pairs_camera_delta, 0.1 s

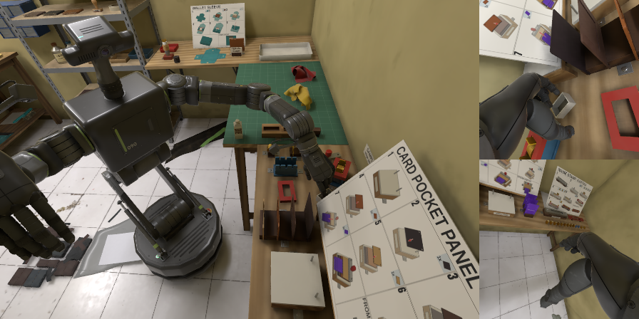R -319 100 406, 7 70 71, 73 45 -51, 96, tips 15 -12 123, 21 106 124, 4 106 125, -13 107 122, -28 104 102. L 258 89 805, 26 62 74, -37 -64 67, 45, tips 15 -5 124, 15 -88 126, 6 -44 75, -10 -41 66, -21 -39 60. Base. Camera 710, -7 -70 -71

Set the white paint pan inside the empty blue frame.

R: position x=+0 y=+0 z=+0 | L: position x=+5 y=+2 z=-3 rotation rx=+0.3 ry=+6.8 rz=+6.6 grip=+1 thumb thumb_x=+0 thumb_y=-1 thumb_z=+0 index index_x=+0 index_y=+0 index_z=+0 middle middle_x=+0 middle_y=+1 middle_z=-1 ring ring_x=+0 ring_y=+0 ring_z=+0 little little_x=+0 little_y=+0 little_z=+0 | base forward=+0 left=+0 turn_left=+0.0
